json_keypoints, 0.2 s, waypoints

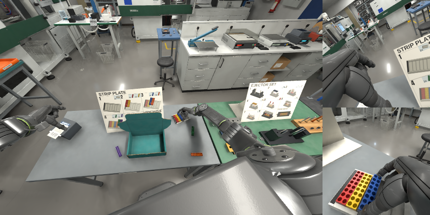R 544 -333 23, -3 55 -84, 100 6 0, 48, tips 13 -4 105, 13 77 106, 6 37 53, -8 35 47, -18 35 42. L 498 275 355, 29 -22 -93, -96 -7 -29, 59, tips 13 10 103, 13 -86 105, 5 -36 62, -9 -34 56, -18 -33 50. Base. Head -19 50. Camera 126 -25 726, 60 -21 -77, -33 -95 0
{"right": {"points": [548.3, -398.3, 123.3, 510.1, -334.8, 22.9, 578.2, -330.5, 22.9], "thumb": [12.5, -3.8, 105.2], "index": [13.0, 76.7, 106.1], "middle": [5.7, 37.3, 52.7], "ring": [-8.2, 35.4, 46.7], "little": [-18.3, 34.7, 42.5]}, "left": {"points": [462.3, 301.2, 466.8, 460.0, 272.4, 343.8, 535.2, 277.9, 366.4], "thumb": [12.7, 10.1, 103.4], "index": [13.1, -86.0, 104.8], "middle": [5.0, -36.3, 62.1], "ring": [-8.6, -33.7, 55.9], "little": [-18.1, -33.1, 50.1]}, "base": [0.0, 0.0, 0.000], "head": [-0.332, 0.874]}

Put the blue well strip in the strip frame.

{"right": {"points": [548.4, -400.7, 122.7, 517.9, -336.9, 22.3, 570.6, -333.6, 22.3], "thumb": [12.7, 10.7, 107.3], "index": [13.8, 62.9, 106.0], "middle": [5.7, 36.9, 53.0], "ring": [-8.3, 36.0, 46.6], "little": [-18.0, 34.7, 42.4]}, "left": {"points": [462.2, 301.1, 466.8, 460.0, 272.3, 343.9, 535.1, 277.8, 366.4], "thumb": [12.7, 10.2, 103.6], "index": [13.0, -88.9, 103.7], "middle": [5.0, -37.1, 61.4], "ring": [-8.7, -33.5, 55.1], "little": [-17.9, -33.1, 50.2]}, "base": [0.0, -0.1, 0.000], "head": [-0.331, 0.874]}
